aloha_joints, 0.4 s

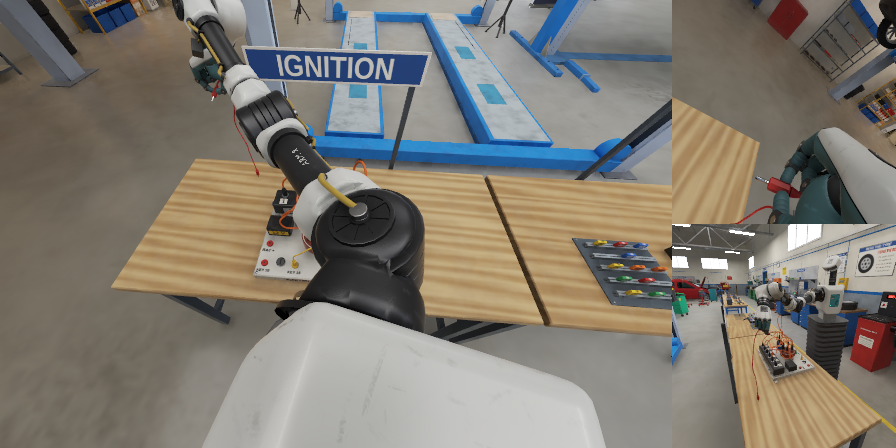R joints 73 43 41 32 -80 -34, 571 -643 403, 9 -10 -99, 100 -1 9, 2, tips 18 33 107, 18 55 109, 6 45 63, -10 43 56, -22 42 51. Torso joints 444. Base. Head -73 55. Camera 16 -75 736, 17 -54 -82, -95 -30 0
[1.272, 0.759, 0.719, 0.567, -1.391, -0.593, 0.02, 0.018, 0.033, 0.107, 0.018, 0.055, 0.109, 0.006, 0.045, 0.063, -0.010, 0.043, 0.056, -0.022, 0.042, 0.051, 0.444, 0.000, 0.000, 0.000, -1.267, 0.961]

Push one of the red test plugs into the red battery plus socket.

[1.270, 0.761, 0.722, 0.569, -1.392, -0.592, 0.00, 0.018, 0.036, 0.105, 0.020, 0.046, 0.104, 0.006, 0.045, 0.063, -0.011, 0.043, 0.055, -0.021, 0.041, 0.051, 0.444, 0.075, 0.031, 0.009, -1.267, 0.961]
